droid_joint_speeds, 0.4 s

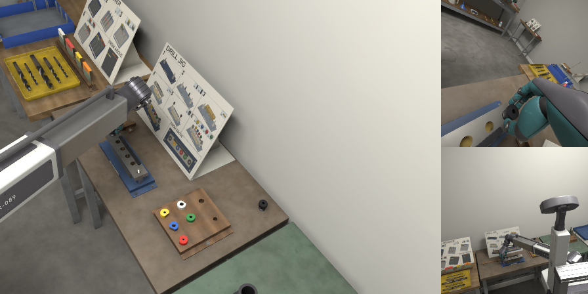R joints -37 81 246 37 -84 -98, 546 508 92, 2 0 -100, -63 78 -1, 28, tips 15 26 122, 24 69 123, 6 69 122, -8 31 78, -18 32 71. Torso joints 704. Base. Camera 361 -523 1093, 36 59 -72, 89 -44 9

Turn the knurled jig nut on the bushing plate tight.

[-0.04, 0.01, 0.074, -0.11, -0.41, -0.55, 0.89, 0.000, 0.006, 0.000, -0.001, -0.006, 0.000, 0.000, -0.006, 0.000, 0.000, 0.000, 0.000, 0.000, 0.000, 0.000, 0.000, 0.000, 0.000, 0.000]
